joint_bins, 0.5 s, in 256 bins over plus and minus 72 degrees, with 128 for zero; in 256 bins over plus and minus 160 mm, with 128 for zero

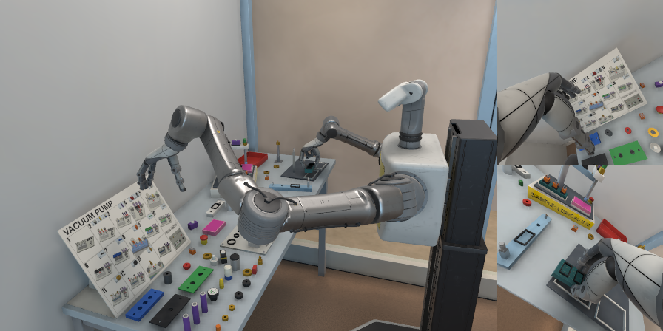R joints -10 63 26 118 65 -82 14, 461 -598 846, -6 3 -100, 100 -4 -7, 32, tips 15 27 134, 25 75 135, 7 75 135, -11 47 60. L joints 80 61 -45 93 69 -90 45, 743 299 1112, 0 0 -100, -100 0 0, 104, tips 9 10 133, 25 -112 135, 6 -113 135, -11 -113 131. Torso joints 596. Base. Camera 145 1240 1583, 31 -88 -36, -95 -31 -5

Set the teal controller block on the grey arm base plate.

126 125 127 126 120 130 133 41 128 128 128 128 128 128 128 128 128 128 128 128 128 128 128 128 128 128 128 255 128 128 128 128 128 128 128 128 128 128 128 128 128 128 128 128
